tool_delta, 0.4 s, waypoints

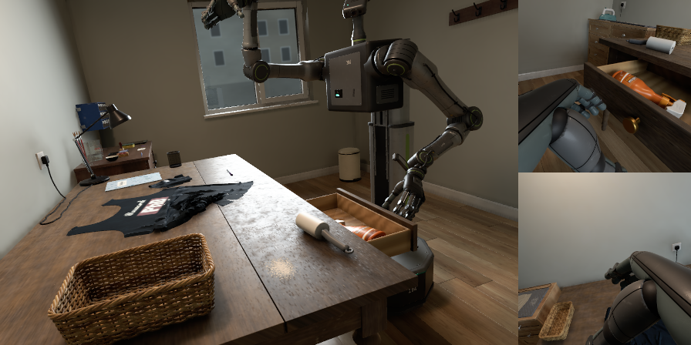R -102 -287 1260, 1 64 -77, -100 -4 -4, 114, tips 18 -13 147, 25 124 148, 5 125 149, -15 125 145, -33 123 122. L 446 492 1084, -67 74 -1, 7 8 99, 99, tips 18 3 148, 25 -114 149, 5 -114 149, -15 -115 144, -32 -113 127. Camera 1172, -3 26 97, 99 12 0

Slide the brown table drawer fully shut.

R500500500500500500500 L500502514496506491499t500500500i500500500m500500500r500500500l499497499
